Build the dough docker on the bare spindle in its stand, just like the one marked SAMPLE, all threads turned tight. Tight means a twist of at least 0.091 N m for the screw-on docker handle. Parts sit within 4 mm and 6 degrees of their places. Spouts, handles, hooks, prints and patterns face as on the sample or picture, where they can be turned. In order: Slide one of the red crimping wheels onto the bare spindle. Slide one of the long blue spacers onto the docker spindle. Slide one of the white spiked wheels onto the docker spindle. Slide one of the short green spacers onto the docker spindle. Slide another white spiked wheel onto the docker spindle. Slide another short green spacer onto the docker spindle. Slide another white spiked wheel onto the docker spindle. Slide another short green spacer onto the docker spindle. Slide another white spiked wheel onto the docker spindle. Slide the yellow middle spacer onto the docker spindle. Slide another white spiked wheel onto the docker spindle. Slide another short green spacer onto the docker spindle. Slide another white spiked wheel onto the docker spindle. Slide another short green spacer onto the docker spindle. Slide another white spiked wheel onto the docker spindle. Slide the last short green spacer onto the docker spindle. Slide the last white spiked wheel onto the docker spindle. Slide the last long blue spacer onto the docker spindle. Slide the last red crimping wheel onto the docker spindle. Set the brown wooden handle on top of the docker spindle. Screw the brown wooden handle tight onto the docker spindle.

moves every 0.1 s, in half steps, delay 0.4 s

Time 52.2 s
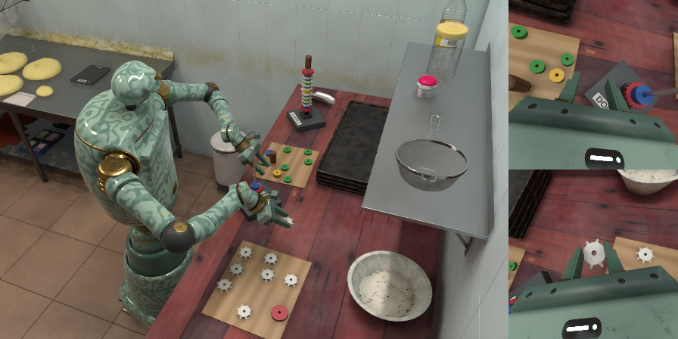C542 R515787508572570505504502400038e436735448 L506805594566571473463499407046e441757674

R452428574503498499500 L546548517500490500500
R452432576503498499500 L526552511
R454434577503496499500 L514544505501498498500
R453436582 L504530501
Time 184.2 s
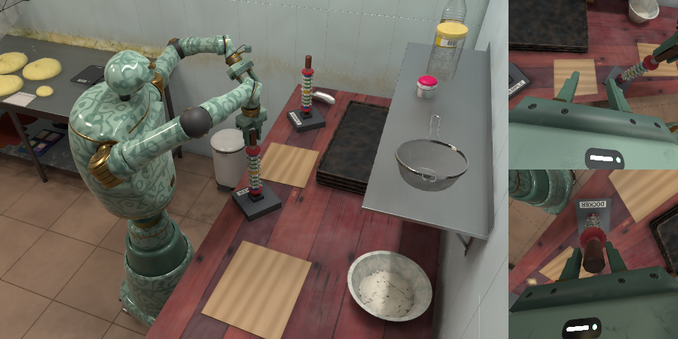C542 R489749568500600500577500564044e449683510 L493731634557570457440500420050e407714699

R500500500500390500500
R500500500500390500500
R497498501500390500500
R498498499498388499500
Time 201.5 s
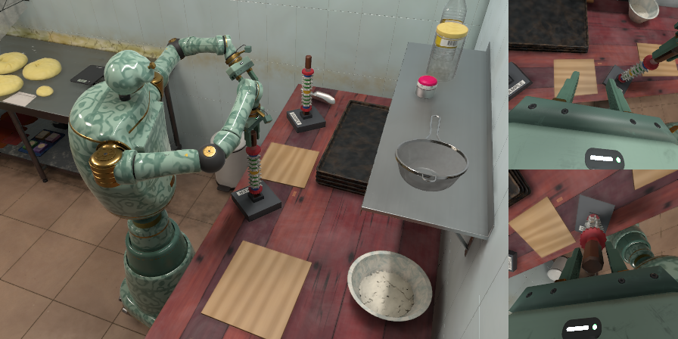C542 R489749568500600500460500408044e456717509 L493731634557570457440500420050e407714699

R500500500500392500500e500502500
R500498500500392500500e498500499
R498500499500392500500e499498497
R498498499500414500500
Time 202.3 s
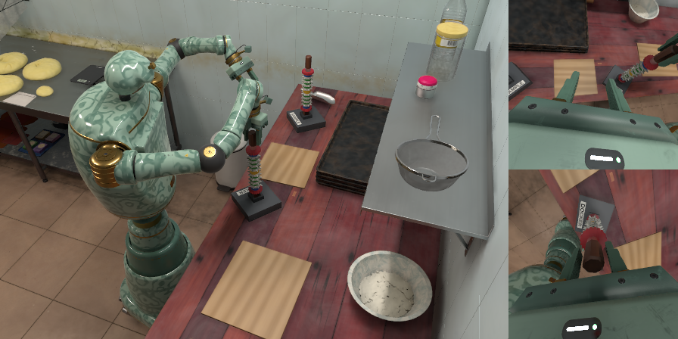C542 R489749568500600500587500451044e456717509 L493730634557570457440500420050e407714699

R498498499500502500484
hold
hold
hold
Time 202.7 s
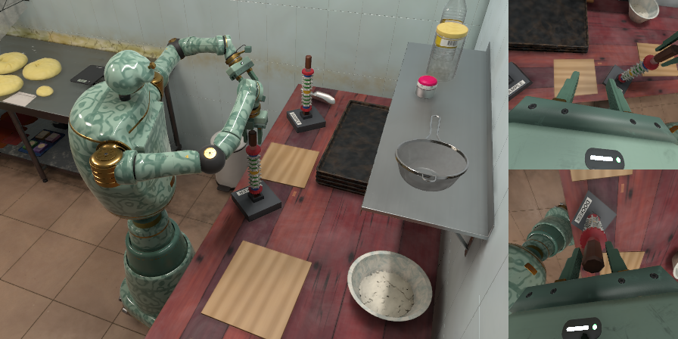C542 R489749568500600500597500476044e456718509 L493731634557570457440500420050e407714699

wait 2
R498500499500544500500
R498500499500588500500
R500500500500610500500
R500500500500612500500
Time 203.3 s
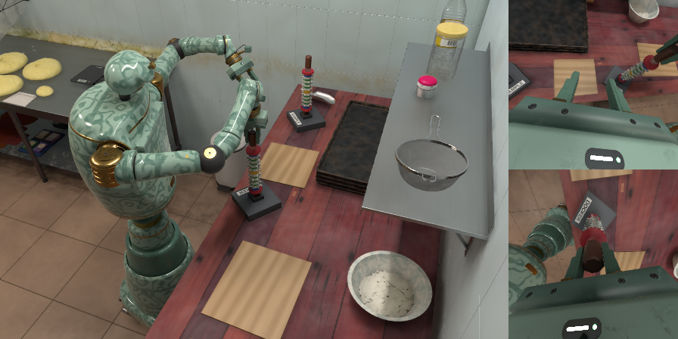C542 R489749568500600500597500475031e456718509 L493731634557570457440500420050e407714699

R500500500500612500500
R498500499500610500500
R498500499500610500500
R498500499500612500500
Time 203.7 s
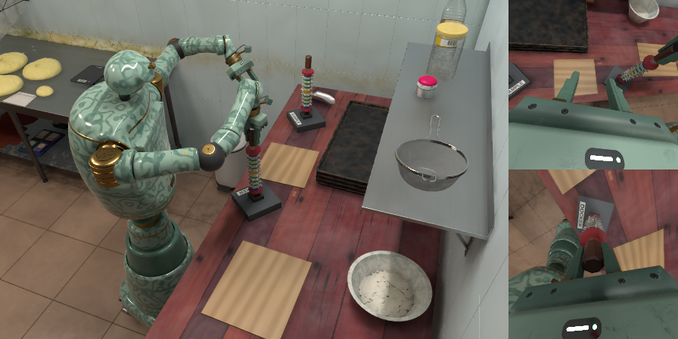C542 R489749568500600500573500432031e456713507 L493730634557570457440500420050e407714699

R500500500500612500500
R500500500500610500500
R500500500500610500500
R498502499500610500500
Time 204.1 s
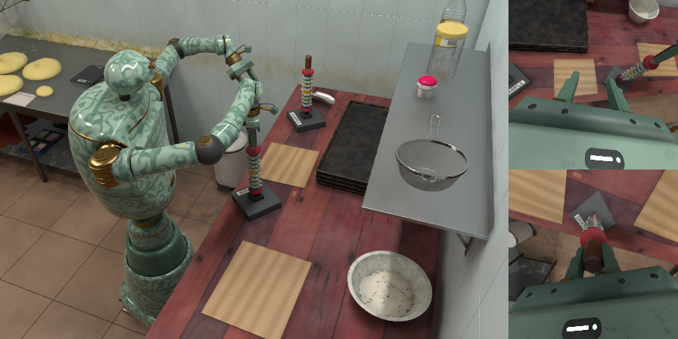C542 R489749568500600500492500400031e455703505 L493731634557570457440500420050e407714699

R498502499500610500500
R498502499500612500500
R500502500500612500500e485458511
R501502498500610500500
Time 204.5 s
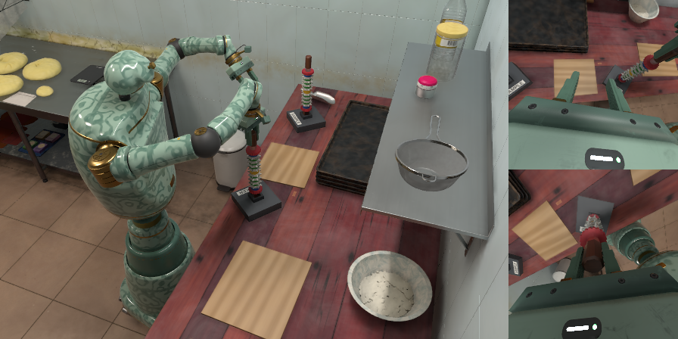C542 R489749568500600500423500436031e454696506 L493731634557570457440500420050e407714699

R499502497500610500500e489472509
R498502499500610500500e494486505
R498502499500610500500e498494503
R500502500500612500500e499498504
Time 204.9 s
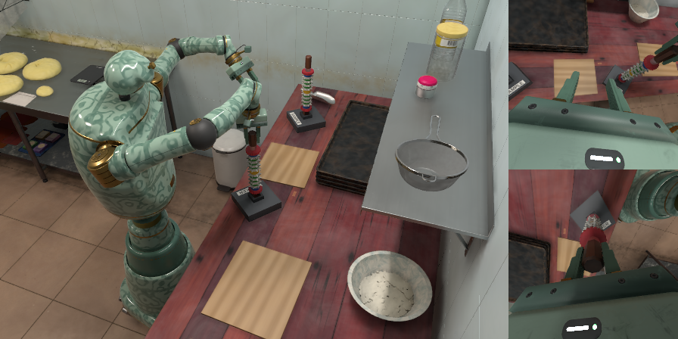C542 R489749568500600501401500511031e451688508 L493731634557570457440500420050e407714699

R500502500500612500500e502504501
R498502499500610500500e502502501
R498502499500610500500e500500500
R498502499500612500500e502502501
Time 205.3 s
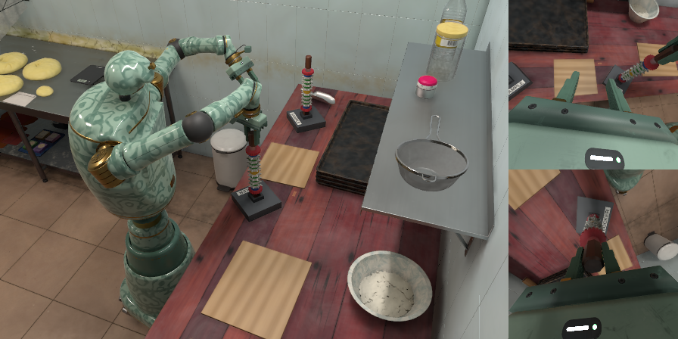C542 R489749568500600501438499579031e450685508 L493730634557570457440500420050e407714699

R498502499500612500500e502502501
R500502500500604500500e501504498
R500502500498566499500
R500502500498526499500
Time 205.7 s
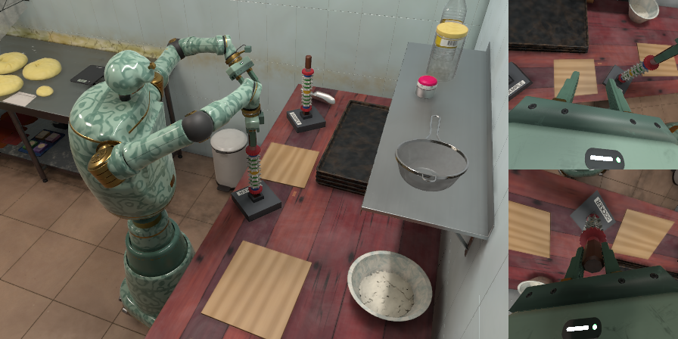C542 R489749568500600501504499600031e450685508 L493730634557570457440500420050e407714699

hold
hold
R500500500500500500500
hold
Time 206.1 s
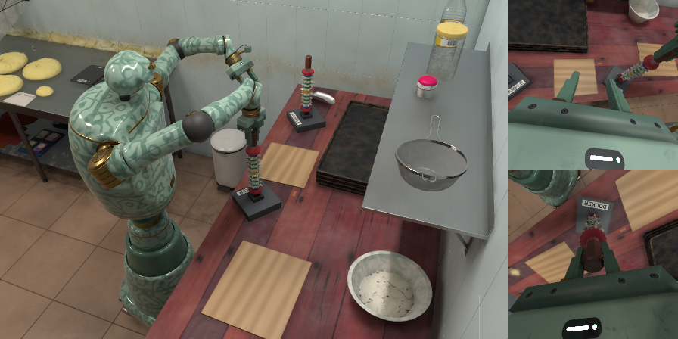C542 R489749568500600500566500575031e450686509 L493731634557570457440500420050e407714699

hold
hold
R498500499500498500513
hold
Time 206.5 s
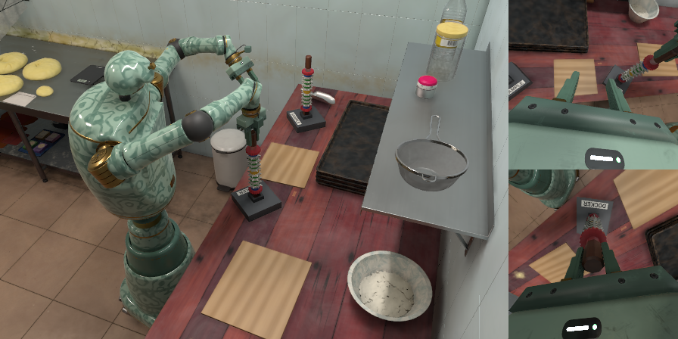C542 R489749568500600500568500573031e450685509 L493731634557570457440500420050e407714699

hold
hold
R500498500500496500500
R498498499500464500500
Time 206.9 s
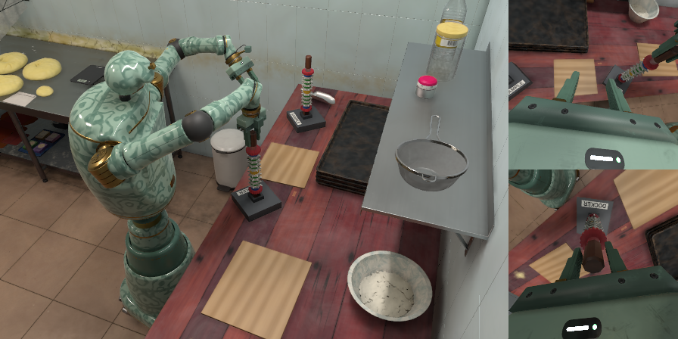C542 R489749568499600500568500573044e450686509 L493731634557570457440500420050e407714699

R498500499500422500500
R498502499500396500500
R498502499498390499500
R499500502500392500500
R499498502500392500500
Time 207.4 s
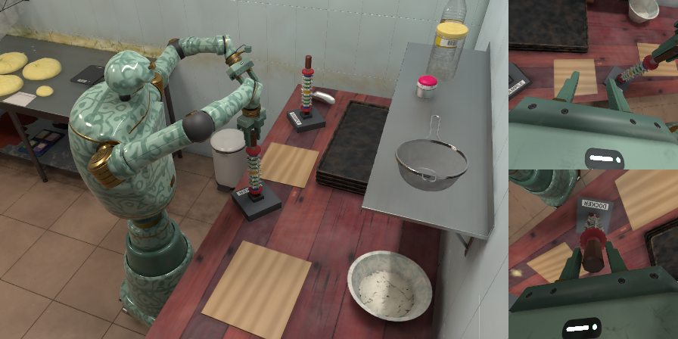C542 R489749568500600500561500580044e450686508 L493731634557570457440500420050e407714699

R500498500500392500500
R498500499500392500500
R498500499500392500500
R498500499498390499500
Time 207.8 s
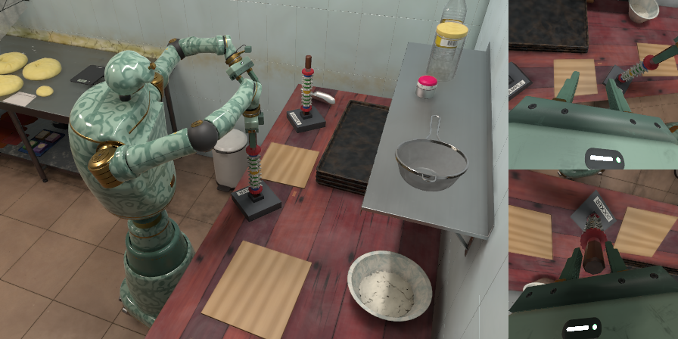C542 R489749568500600500480500598044e454696506 L493731634557570457440500420050e407714699

R500500500498390499500
R500500500500392500500
R497498501500392500500
R498498499500392500500
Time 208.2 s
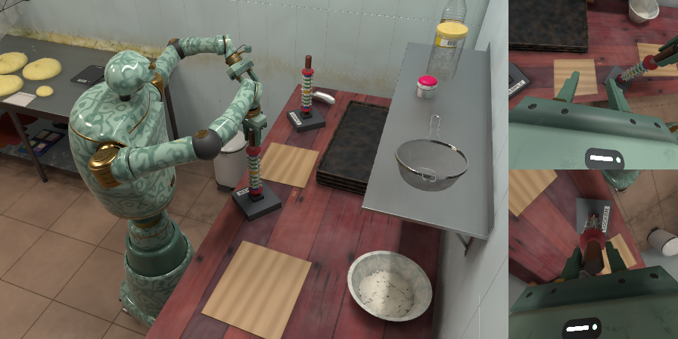C542 R489749568500600500417500555044e455703505 L493731634557570457440500420050e407714699

R500500500498392499500
R500500500498392499500e501540513
R497500501500390500500
R497500501500390500500e500522507
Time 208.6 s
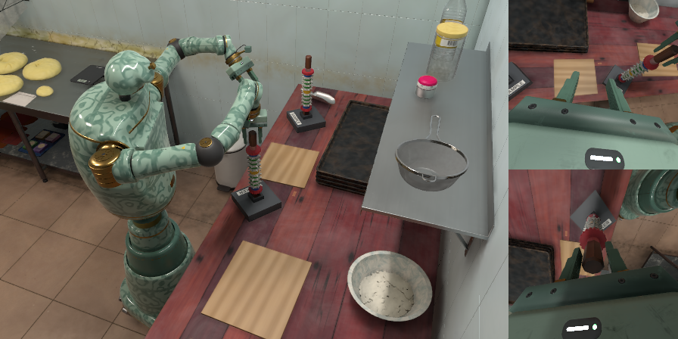C542 R489749568500600500402500480044e456710506 L493731634557570457440500420050e407714699

R498500499500392500500e501504503
R500498500498392499500e499500502
R500498500498392499500e498498499
R500500500500390500500e500500500
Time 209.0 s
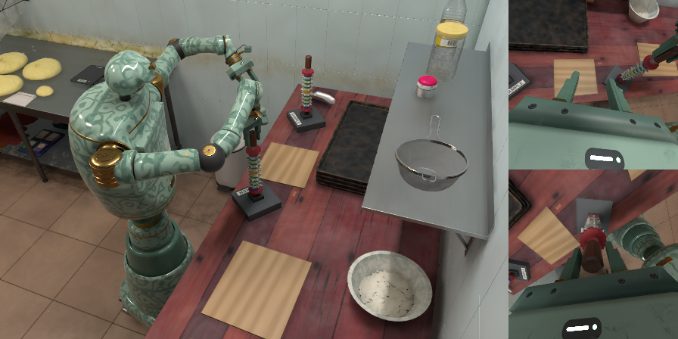C542 R489749568500600500437500422044e456716508 L493731634557570457440500420050e407714699

R498500499500390500500e499500497
R498500499500392500500e500504500
R498498499500392500500e500502500
R499500502500392500500e500500500
